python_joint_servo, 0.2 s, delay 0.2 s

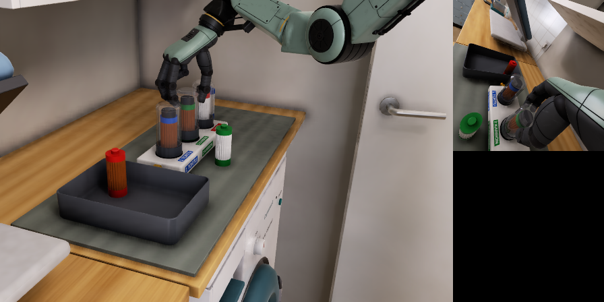R joints 15 38 65 37 -97 -78, 704 -34 151, 0 0 -100, 34 94 0, 49, tips 21 21 149, 31 89 150, 8 89 149, -14 52 69. Torso joints 825. Camera -35 692 474, 59 -70 -41, -75 -66 4
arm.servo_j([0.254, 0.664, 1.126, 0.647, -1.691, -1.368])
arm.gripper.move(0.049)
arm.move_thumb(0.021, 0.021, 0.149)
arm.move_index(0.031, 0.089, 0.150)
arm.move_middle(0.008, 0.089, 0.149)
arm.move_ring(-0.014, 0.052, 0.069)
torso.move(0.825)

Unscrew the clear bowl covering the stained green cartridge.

arm.servo_j([0.234, 0.870, 0.732, 0.627, -1.799, -1.828])
arm.gripper.move(0.034)
arm.move_thumb(0.017, 0.030, 0.148)
arm.move_index(0.030, 0.084, 0.149)
arm.move_middle(0.008, 0.085, 0.149)
arm.move_ring(-0.014, 0.051, 0.068)
